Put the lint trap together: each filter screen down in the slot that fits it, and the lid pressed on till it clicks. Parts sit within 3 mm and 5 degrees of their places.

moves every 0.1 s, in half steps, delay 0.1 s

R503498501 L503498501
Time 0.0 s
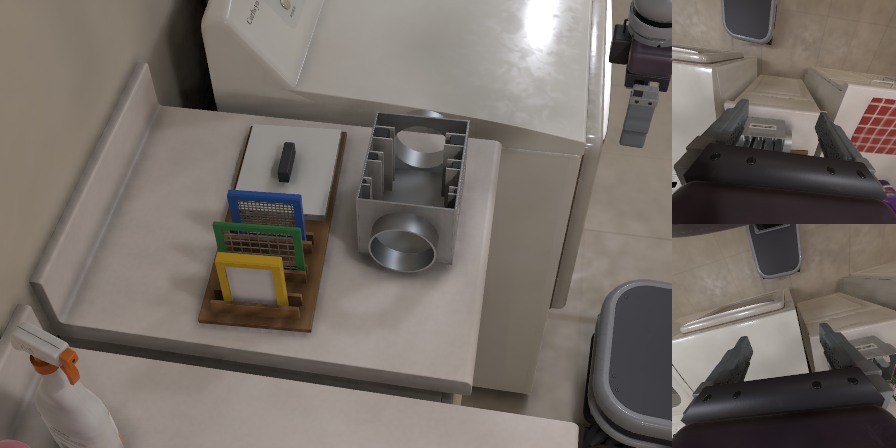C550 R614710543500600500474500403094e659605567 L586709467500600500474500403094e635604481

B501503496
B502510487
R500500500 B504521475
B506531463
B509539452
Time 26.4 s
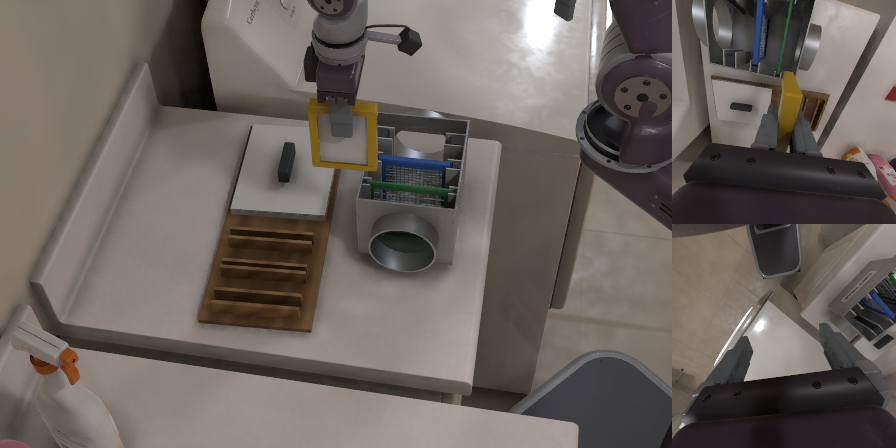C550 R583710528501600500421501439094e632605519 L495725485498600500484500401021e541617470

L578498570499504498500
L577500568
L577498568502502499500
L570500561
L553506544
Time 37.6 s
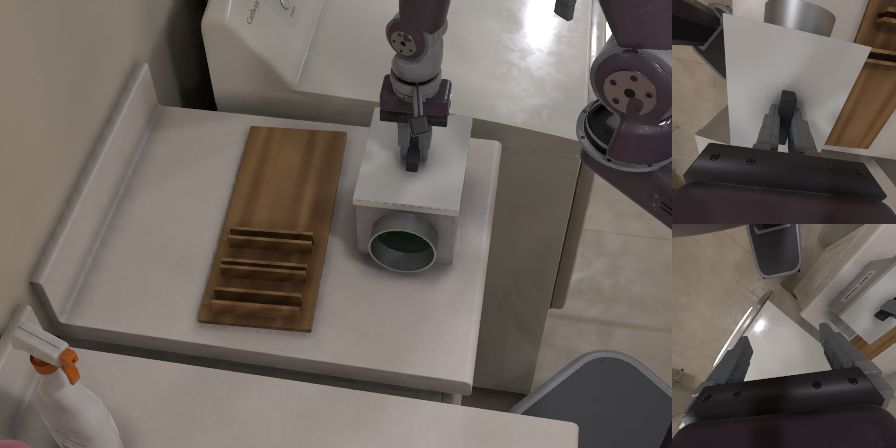C550 R583710528501600500421501439094e632605519 L518753497500600500402500520017e538630485

L504520498
L504520498
hold
hold
L504508500
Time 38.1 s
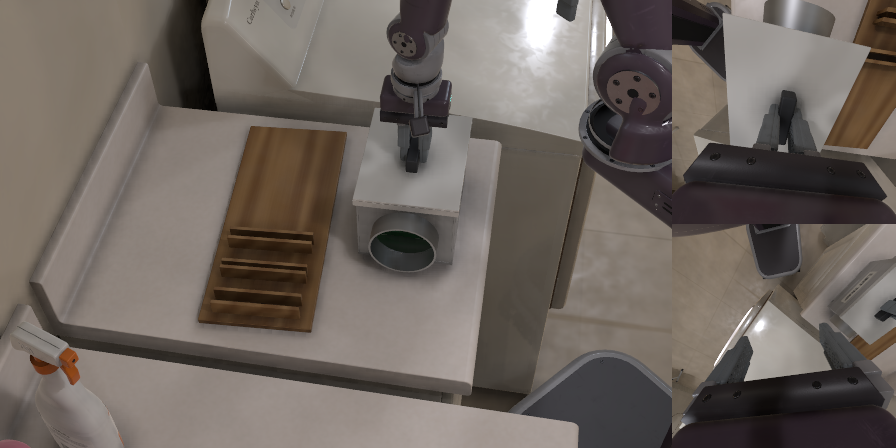C550 R583710527500600500421500439094e632605519 L518754497499600500402499519017e537630486

L504498500
L504494500
hold
hold
hold
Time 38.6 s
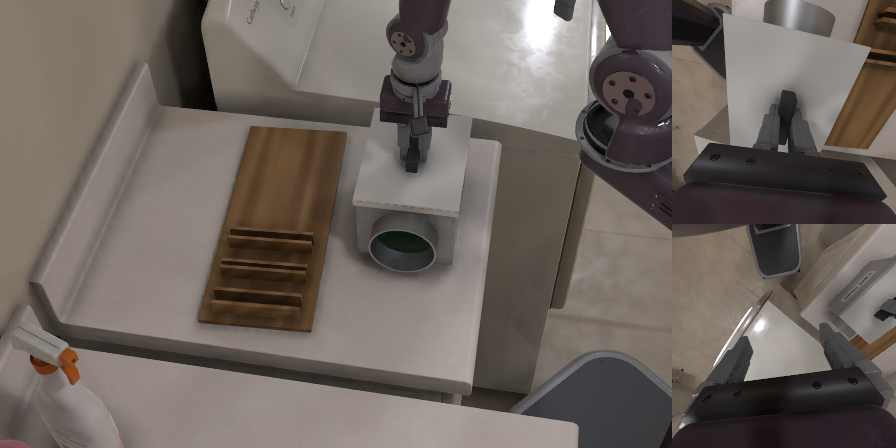C550 R583710528501600500421501439094e632605519 L518754497499600500402500519017e538630485

L504496500500500500523
hold
hold
hold
L502492499500500500520
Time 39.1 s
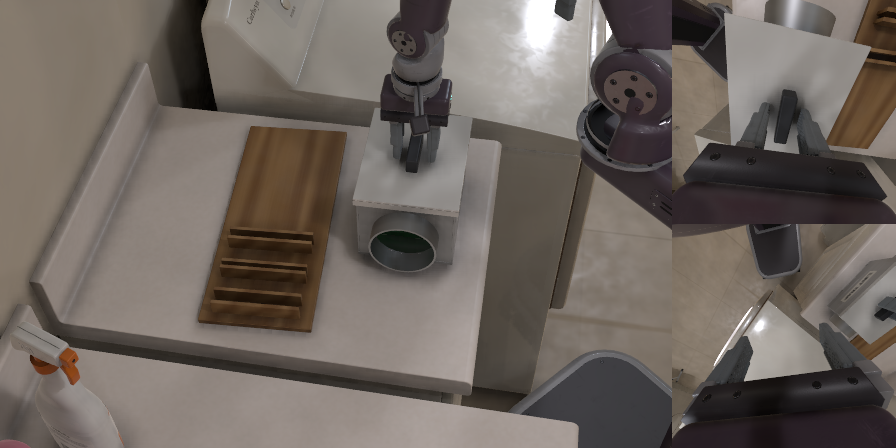C550 R583710528501600500421501439094e632605519 L519753497499600500402500519040e538630485

L502466499
L504436498
L504414498
L504406498
L504420500
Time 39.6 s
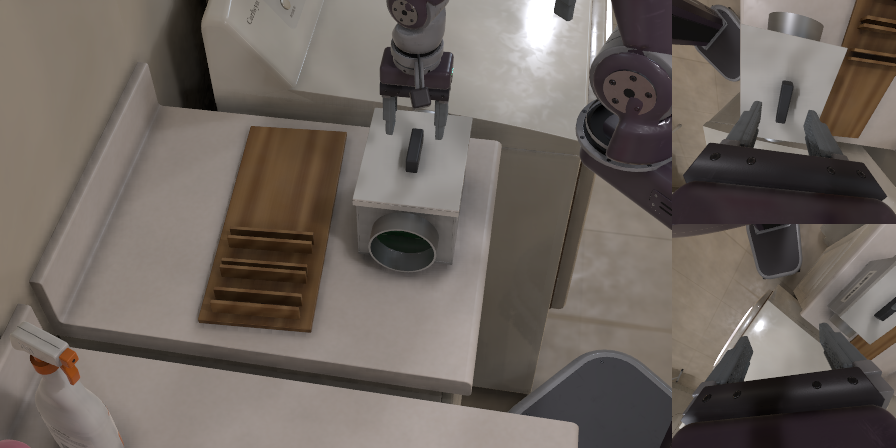C550 R583710528501600500421501439094e632605519 L518738497499600500402499519060e545620481

L504444500
L502472499
L500490500
hold
hold
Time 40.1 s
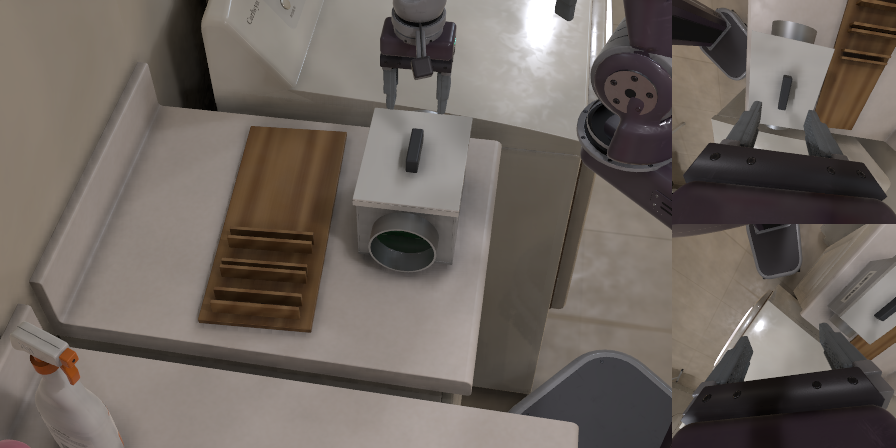C550 R583710528501600500421501439094e632605519 L519728497499600500402499519060e553613476

hold
hold
hold
hold
hold
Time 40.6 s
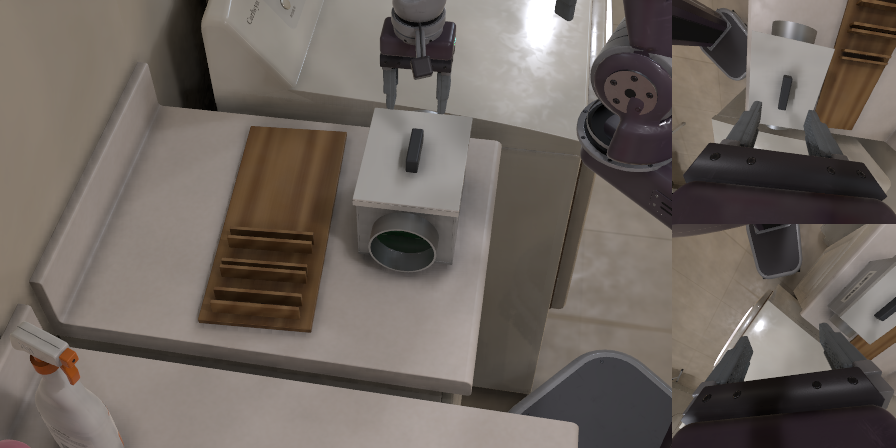C550 R583710528501600500421501439094e632605519 L519728497500600500402500519060e552613476

hold
hold
hold
hold
hold
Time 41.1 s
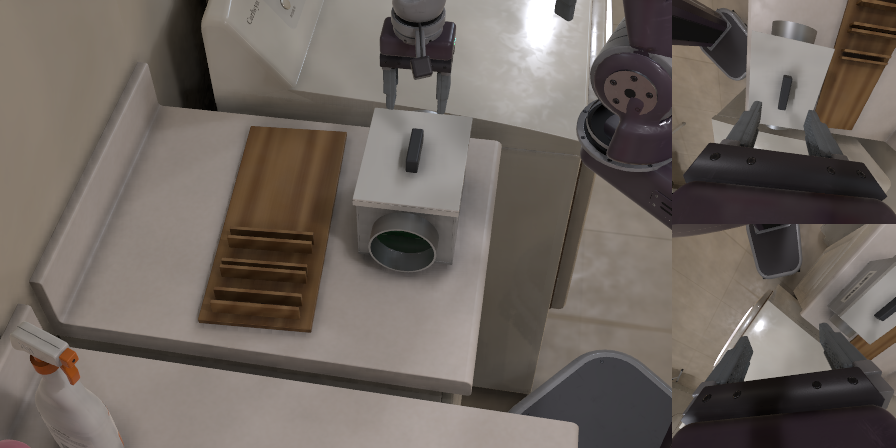C550 R583710528501600500421501439094e632605519 L519728497500600500402500519060e552613476

done
